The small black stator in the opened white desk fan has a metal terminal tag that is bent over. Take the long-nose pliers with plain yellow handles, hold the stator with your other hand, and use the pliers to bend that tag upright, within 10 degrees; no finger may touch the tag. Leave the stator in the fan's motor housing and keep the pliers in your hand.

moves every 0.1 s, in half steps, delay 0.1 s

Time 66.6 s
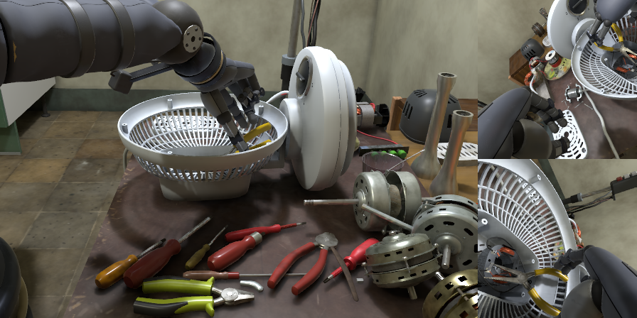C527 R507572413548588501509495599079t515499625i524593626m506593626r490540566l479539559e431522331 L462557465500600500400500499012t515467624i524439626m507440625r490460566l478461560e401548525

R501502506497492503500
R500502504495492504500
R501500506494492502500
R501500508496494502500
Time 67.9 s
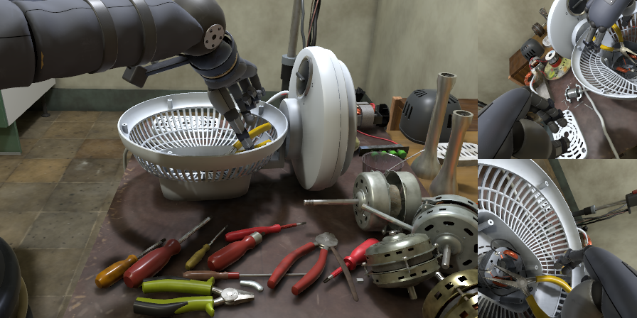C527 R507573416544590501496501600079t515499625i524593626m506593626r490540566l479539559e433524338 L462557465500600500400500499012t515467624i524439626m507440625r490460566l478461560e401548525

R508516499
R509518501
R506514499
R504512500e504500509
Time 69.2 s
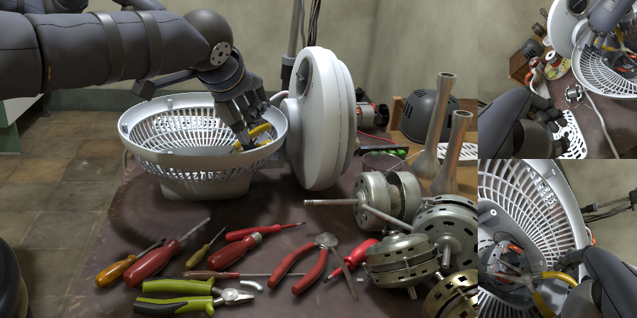C527 R510578416544590501496501600071t515503625i524589626m506589626r490540566l479539559e433527341 L462557465500600500400500499012t515467624i524439626m507440625r490460566l478461560e402548525

Ri500496500m500499500
Rt500502500i500496500m500502500
Ri500496500
Rt500502500i500495500
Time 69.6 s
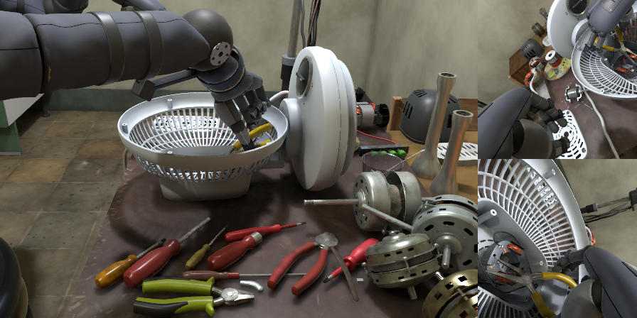C527 R510578416544590501496501600067t515504625i524584626m506588626r490540566l479539559e433527341 L462557464500600500400500499012t515467624i524439626m507440625r490460566l478461560e402548525

Rt500498500i500495500
Rt500501500i500499500m500498499
Rt500504500i500499500m500497499r500501498l500501498
Rr500500497l500500497
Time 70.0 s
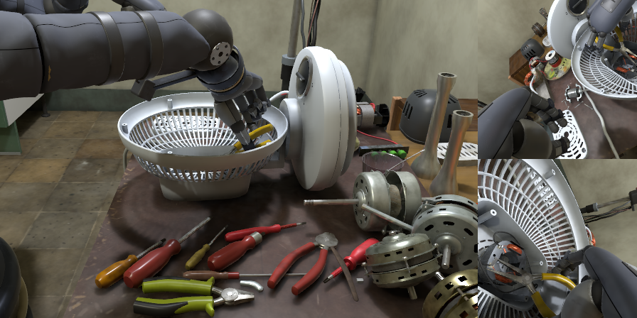C527 R510578416544590501496501600065t515505625i524581626m506587625r490540565l479539559e433527341 L462557465500600500400500499012t515467624i524439626m507440625r490460566l478461560e402548525

Rt500505500i500498500m500497500
Rt500504500i500497500m500497500r500500497l501500498
Rt500504500i500496500r500500497l501501498
Rt500504500i500496500m500497500
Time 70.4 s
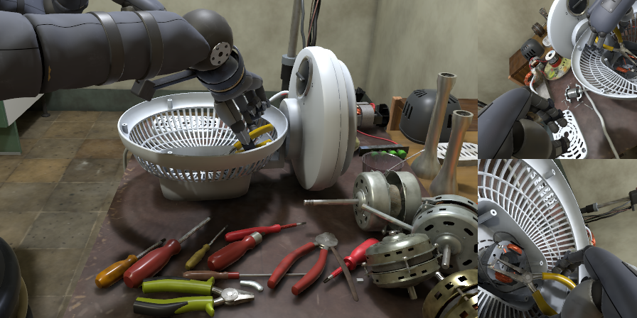C527 R510578416544590501496501600059t515508625i524580626m506584625r490540562l479539556e433527341 L462557465500600500400500499012t515467624i524439626m507440625r490460566l478461560e402548525

Rt500504500i500496500r500501498l500501498
Rm500497500 L502500488
Rt500505500i499496500 L505502472501500497500
Rr499501499 L517504447501500493500
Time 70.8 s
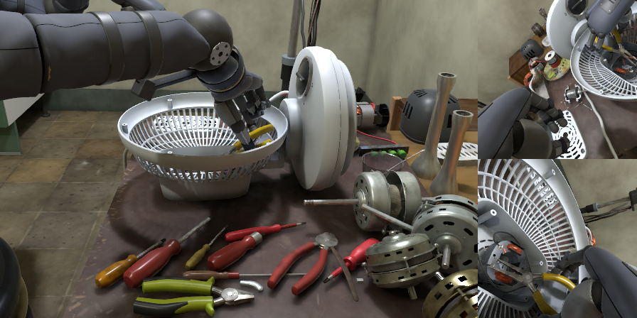C527 R510578416544590501496501600057t515509625i524579626m506582625r490541560l479540554e433527341 L463557462501600500400501499012t515467624i524439626m507440625r490460566l478461560e404548523

Ri499496500m500498500 L529506425502500490500
Rt500505499i500495499m500498499 L542508415503500488500
L552508413503500488500
Rm500498500 L544512409503500488500
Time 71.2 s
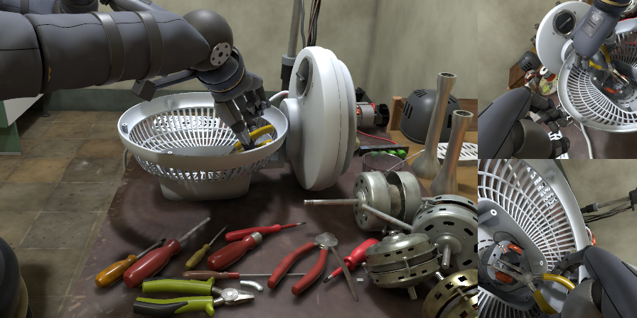C527 R510578416544590501496501600054t515510624i524577626m506581625r490541559l479541554e433527341 L471558445508600502400508499012t515467624i524439626m507440625r490460566l478461560e415550510

Rt500506500 L524518403503500488500
L510532407503500486500e528514434
L508550416503502486500e516522445
L521568443501502487500e501530467
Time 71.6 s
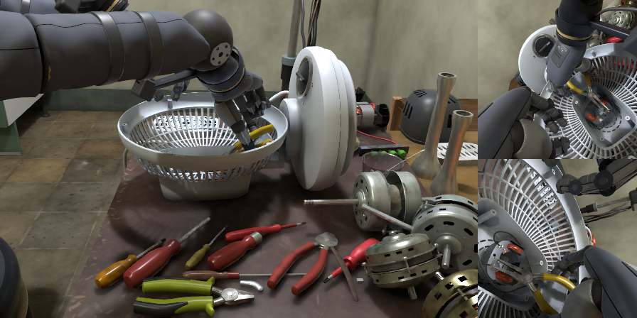C527 R510578416544590501496501600054t515510624i524577625m506581625r490541559l479541554e433526341 L476565426518598505402518500012t515467624i524439626m507440625r490460566l478461560e421553495

L543576473500500485500
L549566497499500487500
L539546505499500492500
L525524507
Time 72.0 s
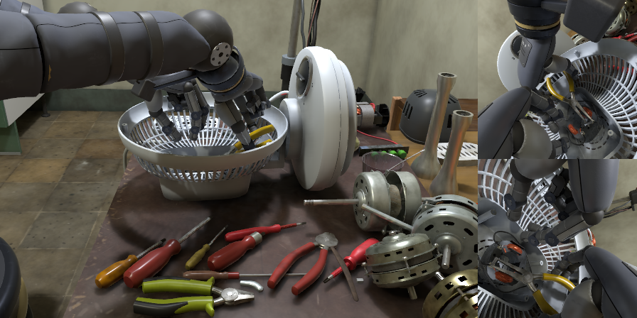C527 R510578416544590501496501600054t515510624i524577625m506581625r490541559l479541554e433526341 L485579422526597505403526500012t515467624i524439626m507440625r490460566l478461560e419559493

L510510504
L503502501499500498500
hold
L498498501
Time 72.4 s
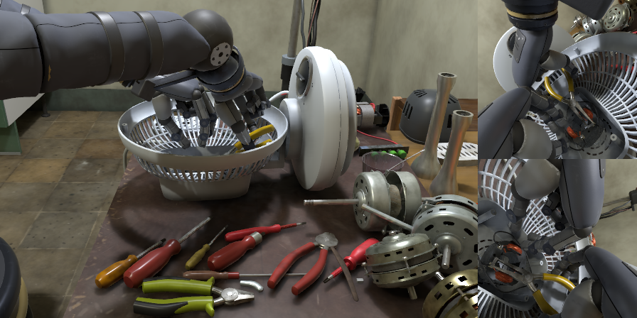C527 R510578416544590501496501600054t515510624i524577625m506581625r490541559l479541554e433526341 L486580423527596504404527500012t515467624i524439626m507440625r490460566l478461560e419560493

L503506501
L508518503
L512526502
L512524502
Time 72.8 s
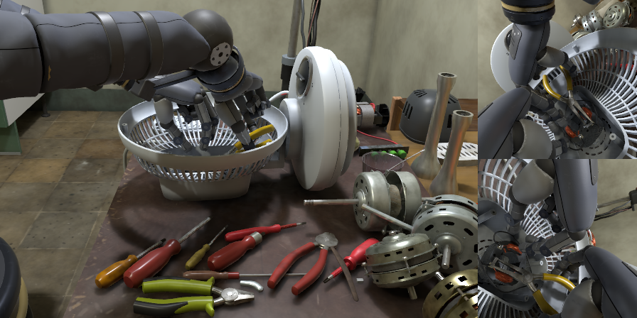C527 R510578416544590501496501600054t515510624i524577625m506581625r490541559l479541554e433526341 L488583423527596504404527500012t515467624i524439626m507440625r490460566l478461560e418561493

L508520499
L506516499
L504510500
hold
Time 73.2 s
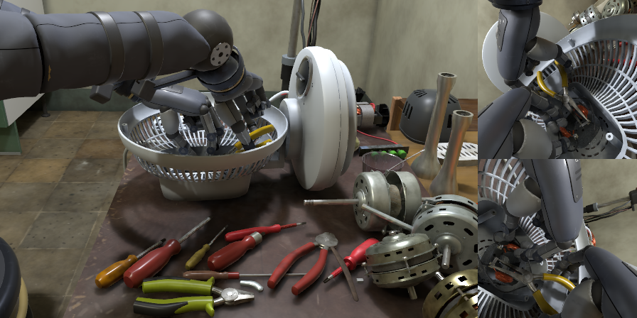C527 R510578416544590501496501600054t515510624i524577625m506581625r490541559l479541554e433526341 L489587423527596504404527500012t515467624i524439626m507440625r490460566l478461560e418563493

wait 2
L500502500
L500508500
L500512500
L500514500
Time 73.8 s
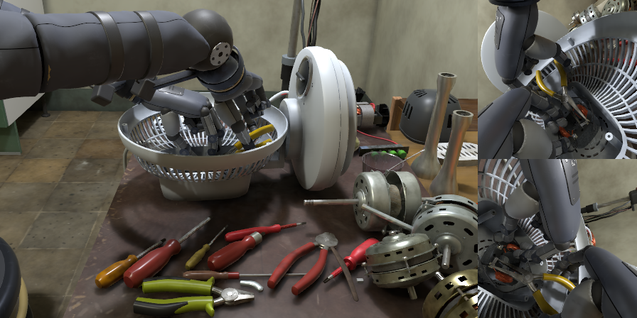C527 R510578416544590501496501600054t515510624i524577625m506581625r490541559l479541554e433526341 L489587423527596504404527500012t515467624i524439626m506440624r490460566l478461560e417563493

L498516501
L498518501t500499500
L498520501m500499502
Li500502500m500498502
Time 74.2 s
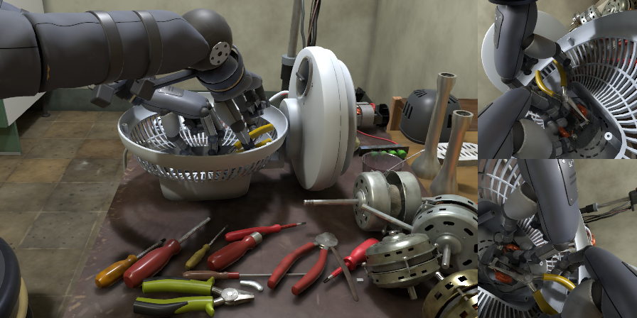C527 R510578416544590501496501600054t515510624i524577625m506581625r490541559l479541554e433526341 L489587423528596504404528500013t515467625i524439626m506440624r490460566l478461560e417563493

L498520501i500506500m500502502
L498522501
Li500507500
L498524501i500507499m500503501
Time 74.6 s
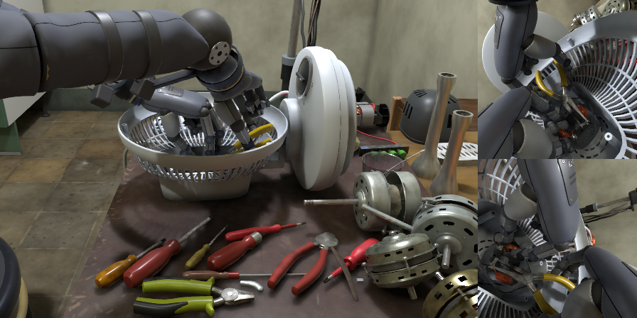C527 R510578416544590501496501600054t515510624i524577625m506581625r490541559l479541554e433526341 L490587423529596504404529500010t515468625i524445626m506441624r490460566l478461560e417563493

Li500507499
Li500507498m500503501
hold
Lm500503501
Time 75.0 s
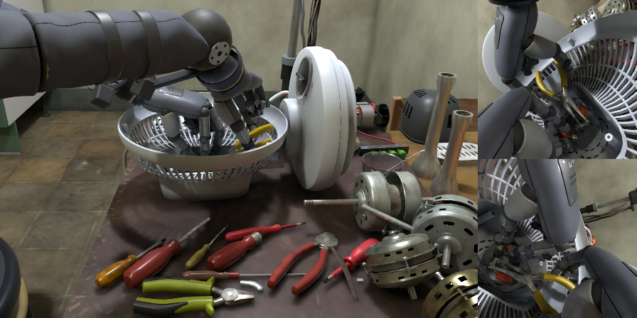C527 R509578416544590501496501600054t515510624i524577625m506581625r490541559l479541554e433526341 L490587423529596504404529500007t515468625i525452625m506442624r490460566l478461560e417563493

hold
L496522500t500496499i499500500m500499501
Lt501490498i498502500m500501500r500500498l501500499
Lt501486496i497505498m500504499r500500497l501500497
L498522501t501485495
Lt501486495i498506497m500506498r500500497l501500497
L499524503m500505499r500500497l501500497
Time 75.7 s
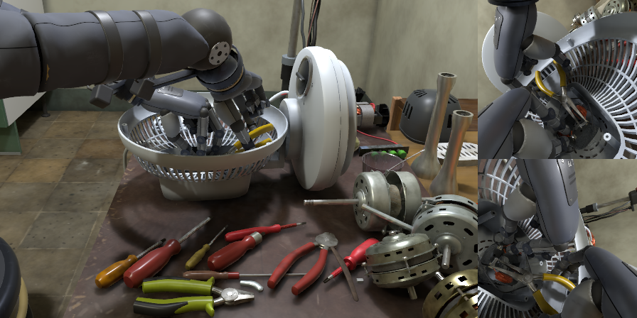C527 R509578416544590501496501600054t515510624i524577625m506581625r490541559l479541554e433526341 L489587422528596504404529500003t514465624i523453624m506442624r490460564l479461557e417563493

hold
Lr500500497l500500498
Lr500500497l500500498
hold
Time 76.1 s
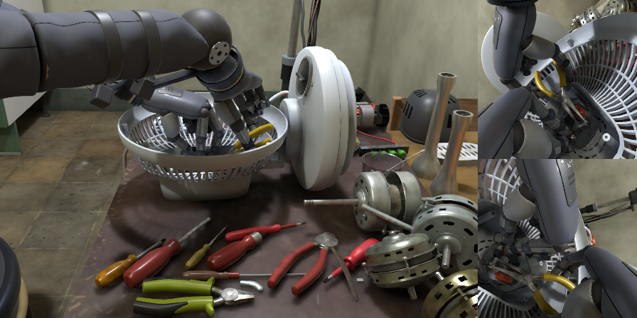C527 R509578416544590501496501600054t515510624i524577625m506581625r490541559l479541554e433526341 L489587422528596504404528500002t514465624i523454624m506443623r490460560l479461554e417563493

Rt501505500i499496500 Lr500499497l500499498
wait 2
Rt501509500i499494499m500496499
Rt502520498i499489498m500491498 Lr499499499l500499499
Rt503533494i498483497m500485496
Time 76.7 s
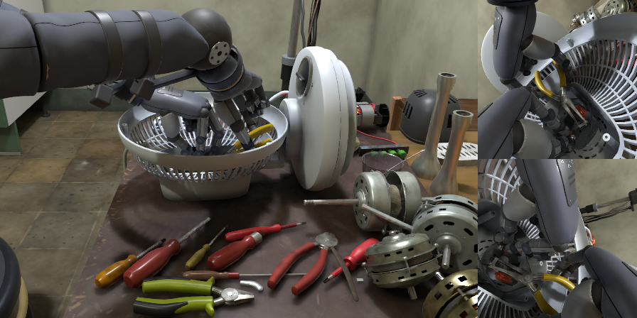C527 R509578416544590501496501600053t515510625i523577626m506580625r490541559l479541554e433526341 L489587422528596504404528500002t514465624i523454624m506443623r490460557l479460552e417563493

Rt503536492i498481496m500484496r500501498l500501498
Rt503538490i498479495m500483495 Lr500498499l500499499
Rt501518494i499482495m500488497r500501498
Rt498499501i500490498m500494500r500501498l500500498
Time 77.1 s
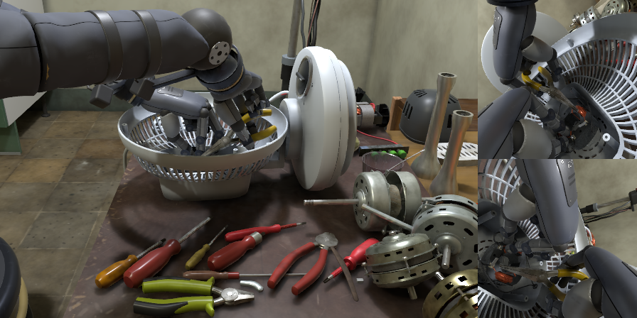C527 R509578416544590501496501600003t518543618i522558621m506564621r490542557l478541552e433526341 L489587422528596504404528500002t514465624i523454624m506443623r490458556l478459551e417564493

Rt497497503i500492499m500493500
Rt500506499i500495500m500496501
Rt501511496i500495500m500495499
Rt502515494i499495500m500494499
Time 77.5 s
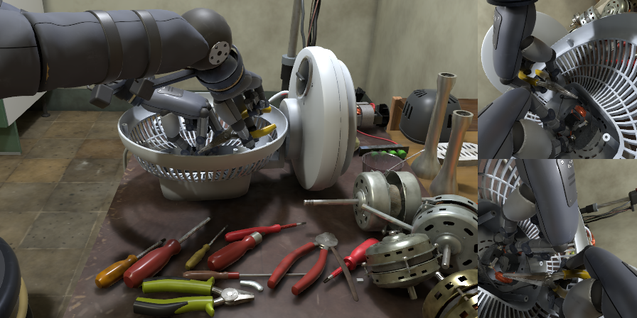C527 R509578416544590501496501600000t516541620i522552622m506558622r490543556l478541551e433526341 L489587422528596504404528500002t514465624i523454624m506443623r490457556l478458551e417564493

Rt502515494i499492498m499492498
Rt502515494i498491497m499492497
R503504501t502515493i498489496m499492497
Rt502512495i498491497m500493498
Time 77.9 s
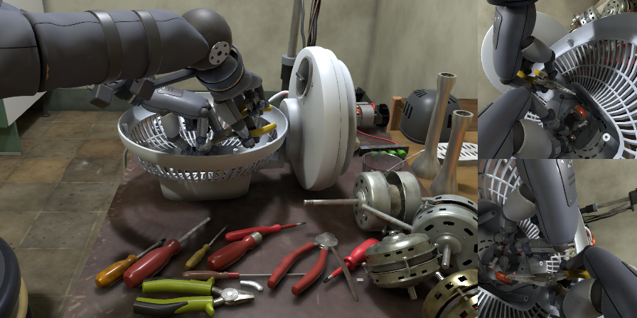C527 R510578416544590501496501600000t516544620i523551623m506555622r490543556l478541550e433526341 L489587422528596504404528500002t514465624i523454624m506443623r490457556l478458551e417564493

hold
Rt503513495i498492497
Rt503515494m499494497 L500526504
L500524504t502488497i499501500m500503500r500500501l500500501
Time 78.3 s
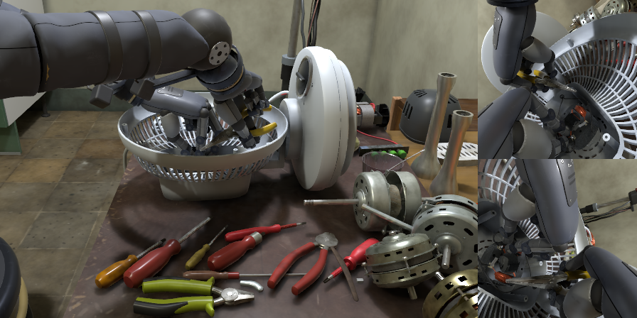C527 R510578416544590501496501600000t515543621i523551624m506554622r490542555l478541550e433526341 L489587422528596504404528500002t514465624i523454624m506443623r490457556l478458551e417564493

Lt502493499i501494502m500500501r500501504l500500503
L500522504t501499500i501493500m500498502r500502509l501502507
L500518504t501502500i501491500m500497502r500501506l501502504
R502502499t504516493i499492497m500493497 L500516504t501502500i501487500m500497502l500501503
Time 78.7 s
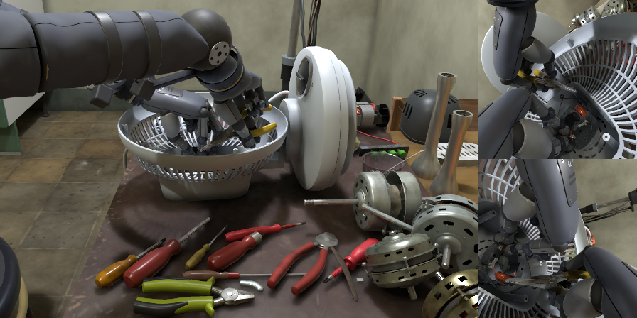C527 R510578416544590501496501600000t515543621i522551624m505554622r490542555l478541550e433527341 L489587422528596504404528500004t514465624i523450625m506442623r490459562l478460555e417563493

R502498499 L497510503t501502500i500488500m500496503r500500502l500500502
R499492498 L495502504i500494500
R496482495 L493492503t501501500i499500500m500496503r500500502
R492470492m499492496 L488482503r500500502l500500501
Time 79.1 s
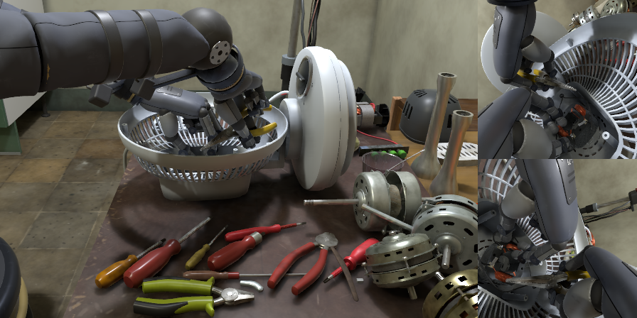C527 R509577416544590501496501600000t516544621i524551624m506554623r490542555l478541550e433525340 L489587423527596504404527500013t515467624i524438625m506440625r490459565l478460558e417563493

R492460491 L485470500m500499500r500501501
R492462491498502501500t504518492i497491497m499491496 L487470499499502498500i500501500m500501499r500501501
R495478493t504521490i497490497m500489495 L491480499499506494500t499501500
R498488496497506499500t505524487i497488495m500488494 L495486498499512487500t499507500i501495500m500496499l501501501
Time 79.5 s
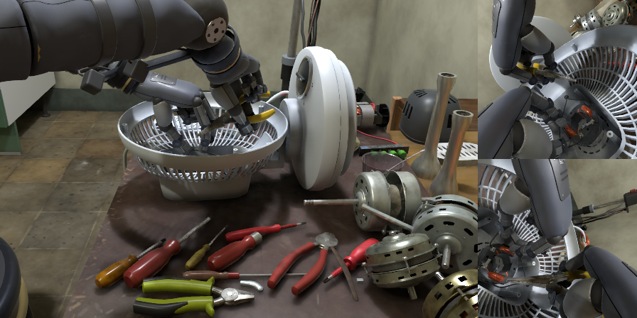C527 R508569414544590500497502600000t516544621i523551625m505554623r490542555l478541550e432521337 L486582423528596504404528501012t516466624i523440625m506439626r490460566l478460559e417562494

R499490494497510499500t505525486i497486494m500487493 L497482497497520482500t499507500
R499486492497510499500t505526486m499486493 L495474498497524477500t499507501
R497484493497512499500t505525486 L492472497496526476500t498506500
R497486493497512499500m497486492 L492474497496526476500t498505500e479494542
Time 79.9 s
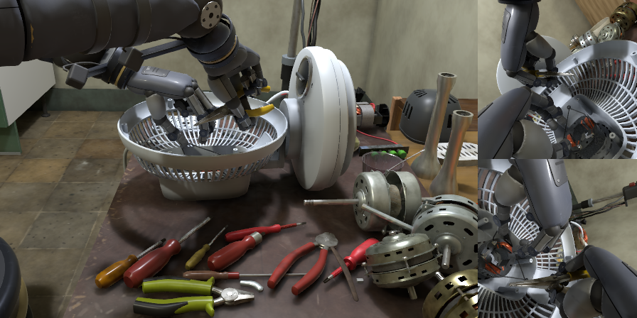C527 R508567413544590495503504600000t515547620i525550625m505553623r490542555l478541550e432518336 L486577422541591497410541514022t516472624i524435625m506435625r490460566l479461560e414562501

R497486493497512497500 L495474498496526476500t498503500
R497486493497512497500t507522488 L495474498495526474500
R495484493497512499500 L493476499495526474500t499501501
R495484493497512499500i495487494 L494478501496526476500t500499500
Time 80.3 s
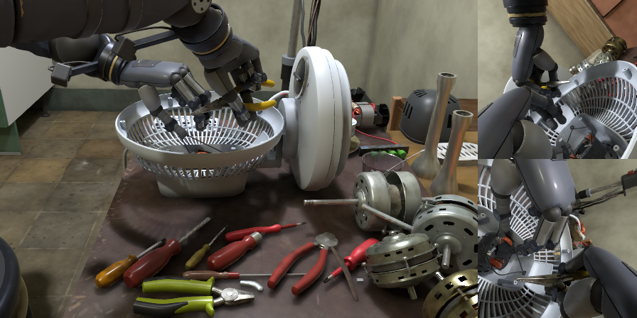C527 R507564411545589489513506599000t516549619i525549624m506553622r490542554l478541550e431513334 L485572421556582485423558529026t514475624i524435625m506434625r490460566l479461560e408562510

R495486493497512499500m498484491e496470500 L494478501498526475500t500499500
R496484495497512499500e494468501 L494480501498524475500t500498500
R496484495495512498500i495486494e497478503 L496482500496526476500t501498500
R496486495495512498500e497482503 L496482500496526476500t501498500
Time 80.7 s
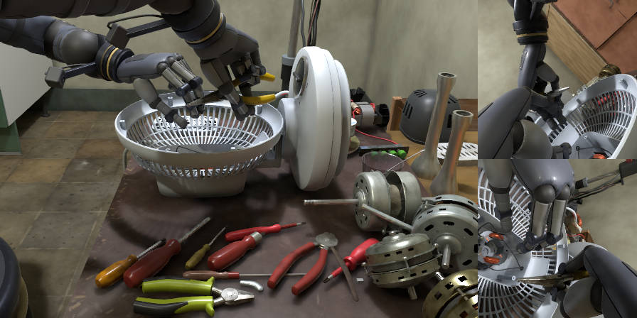C527 R506561409544588483521508597000t516549619i525549625m506552622r490542554l478541550e430508334 L484567420566570473442571540024t514474625i524435625m506434625r490460566l479461560e403562516

R496486495497512499500t507522487e494476502 L496482502496526476500
R496486495497512499500i499480491e494478502 L496480500495526474500
R496484495497512499500e494478502 L497480499495526474500
R497486493496512500500 L497482499496526476500
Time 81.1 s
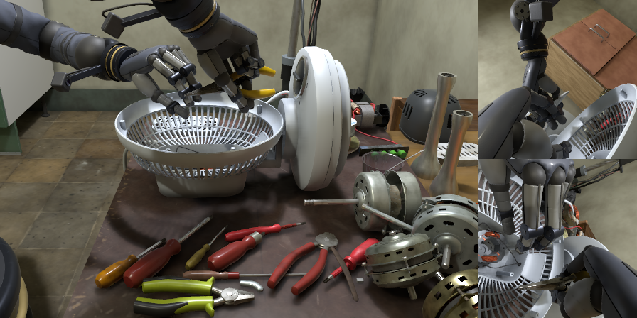C527 R506559408543587477530510595000t515548620i522551626m506552623r490542555l478541550e429503335 L484562420571556457465581547023t515472624i524435625m506434625r490460566l479461560e397565519

R497484493497512497500i496486493m498484490 L497480499496526476500
R496486495497512499500i495488494m498483490 L496478500495526474500
R496486495497512499500t508523487 L497478497495526474500
R496486495497512499500t508522487i497485493 L497480499498524475500
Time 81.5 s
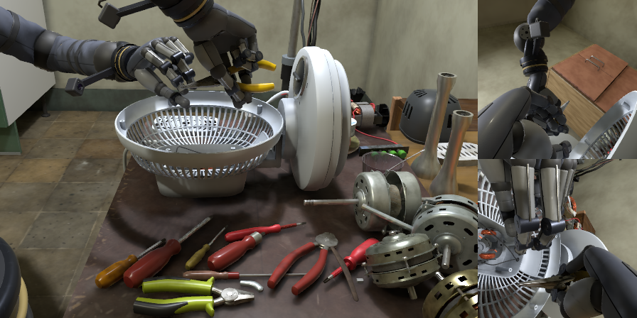C527 R505555406541586471539512591000t515548619i523550625m506552623r490542554l478541550e428499336 L483558419571541443490586549023t515472624i524435625m506434625r490460566l479461560e394571516

R495486493497512497500 L497480499498524475500
R495484493495512498500t508522487 L497480499496526476500
R496486495496512500500 L498480496496526476500
R497486497497510499500 L499482498498522479500
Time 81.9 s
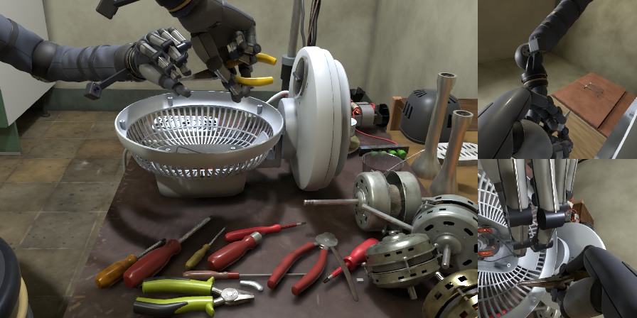C527 R504553405540585465547514587000t515549619i523550625m506552623r490542554l478541550e428496338 L482553418565527429515587547023t515472624i524435625m506434625r490460566l479461560e396574511

R497490497497508499500t509522487m498483489 L499488498497516484500
L497492499498510490500
R500498500500502500500
L500498500
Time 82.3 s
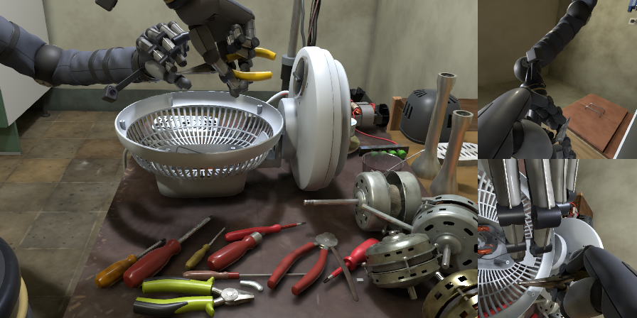C527 R503551404538584462551515585000t515549619i523550625m506552622r490542554l478541550e427495338 L482550418560520422528585544023t515472624i524435625m506434625r490460566l479461560e398575509

hold
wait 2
Ri497485494
R497496499m498482489
Rt510522487i497483493
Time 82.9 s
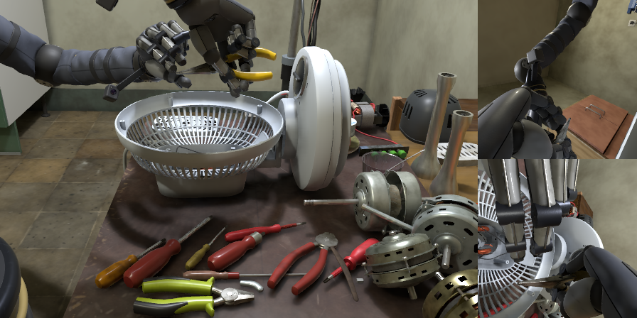C527 R503551404538584462551515585000t515548620i519553626m506552622r490542554l478541550e427495338 L482550418560520422528585544023t515472624i524435625m506434625r490460566l479461560e398575509

Ri500479490m498483489
Ri499480491
Rt508524487i494487494m498483489
Ri495489496 Lt500497500i500502500m500502500
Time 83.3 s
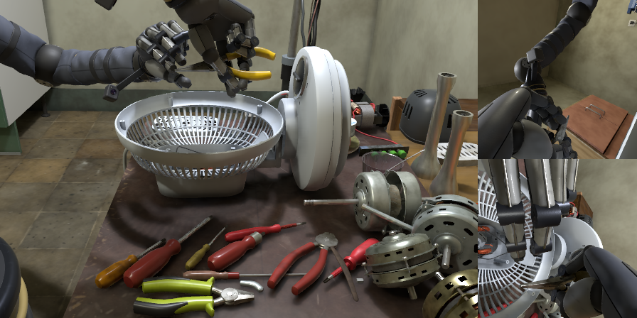C527 R503551404538584462551515585000t516548620i524549625m506551622r490542554l478541550e427494338 L482550418560520422528585544023t515472624i524435625m506434625r490460566l479461560e398575509

Rt509524487i496486494 L500500500504502494500t500495499i499501500r500500499
Rt510524486i496483492 L500498500508504488500t500498500i500502500r500499500
L500496500513508479500t500496499i500501500m500501500r500500499e514490496
Ri494485493 L499496503517512473500t500501500r500500501
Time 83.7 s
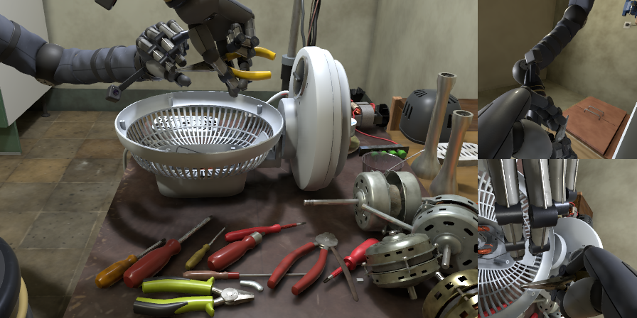C527 R503551404538584462551515585000t517549620i526549625m506551622r490542554l478541550e427494338 L482550418559519422534582546018t515469624i524436625m506436625r490460566l479461560e400573509

Ri494488495m498482488 L499494503519512472500
L499494503520512470500
L497494503520512470500
Ri492486493m498483489 L497494503520512470500
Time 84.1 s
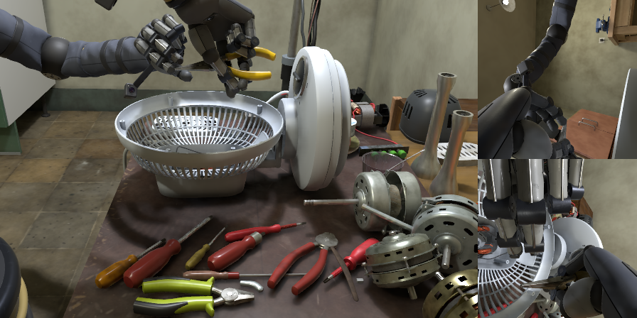C527 R503551404538584462551515585000t518549620i527549625m506550621r490542554l478541550e427494338 L482549418556518419555565552018t515470624i524437625m506437625r490460567l479461560e404568509

L497492503520512470500r500500499
L500492504520512470500
L500494504520512470500
Rt510523486i496481492m498484490 L497494503520512470500
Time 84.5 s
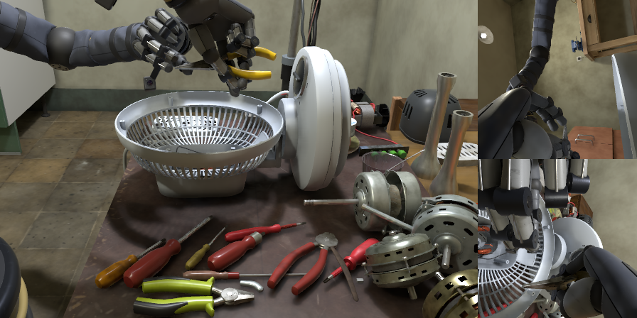C527 R503551404538584462551515585000t516549620i523552626m506549621r490542554l478541550e427494338 L481547419553517417572543555018t515470624i524437625m506437625r490460566l479461560e409563509

L497492503520512470500
L497492503522512469500
L497492503522512469500
L499494503520512470500
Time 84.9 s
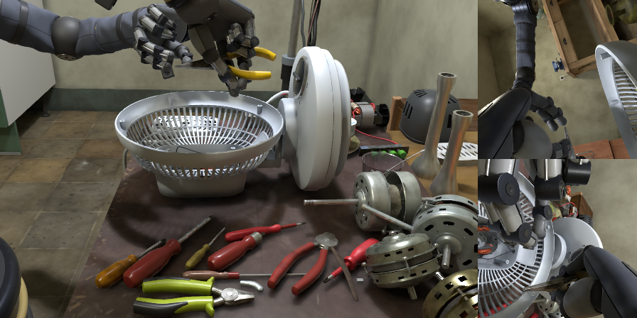C527 R503551404538584462551515585000t516549620i524551626m506549621r490542554l478541550e427494338 L481546420550518415584517552018t515470624i524437625m506437625r490460566l479461560e412557508

L500494504520512470500
L499492503520512470500
L499492503520512470500
L498494501521512472500
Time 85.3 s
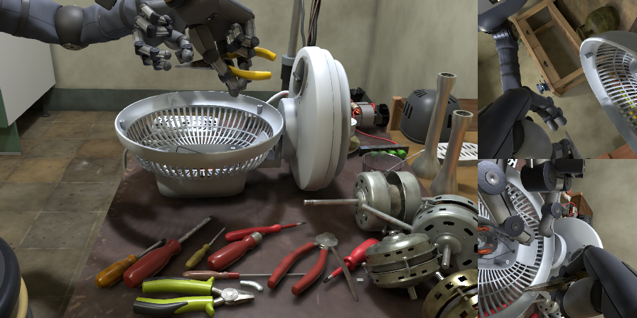C527 R503551404538584462551515585000t516549620i524551626m506549621r490542554l478541550e427494338 L480545420546519413589490545018t515470624i524437625m506437625r490460566l479461560e415551508

L498494501521512472500
L498494501520512470500
L500494500520512470500
L500494500520512470500
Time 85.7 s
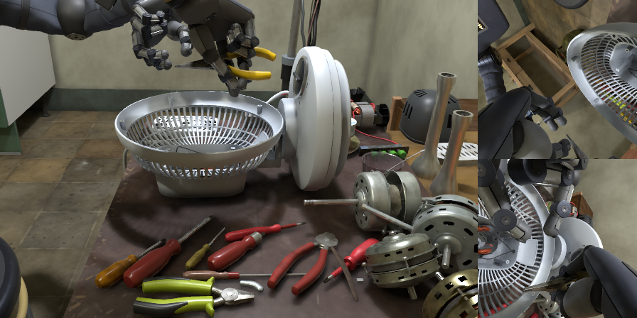C527 R503551404538584462551515585000t516549620i524551626m506549621r490542554l478541550e427494338 L480544421543522412587464534018t515470624i524437625m506437625r490460566l479461560e418545507

L499494498520512470500
L498494496520512470500
L500496496520512470500
L502496495520512470500
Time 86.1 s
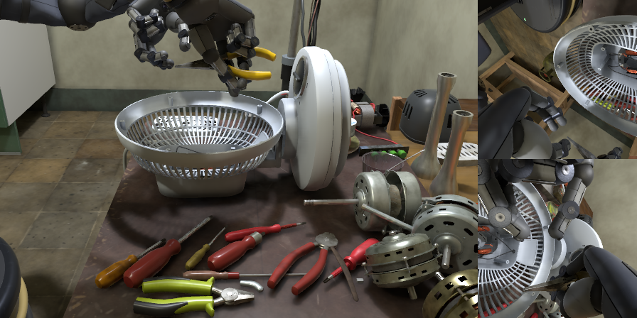C527 R503551404538584462551515585000t516549620i524551626m506549621r490542554l478541550e427494338 L480543420540525412579442519018t515470624i524437625m506437625r490460566l479461560e419540507

L502496495520512470500
Rt511524486m498485491 L502496495522512469500
L502498495522512469500
L501496493520512470500
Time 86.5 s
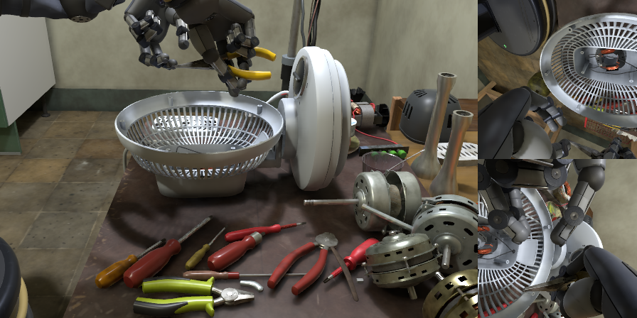C527 R503551404538584462551515585000t516549620i524551626m506549621r490542554l478541550e427494338 L481543419539530413564423503018t515470624i524437625m506437625r490460566l479461560e421536506

L502498490520512470500
L502498490520512470500
L504498490520512470500
L504498490519512468500
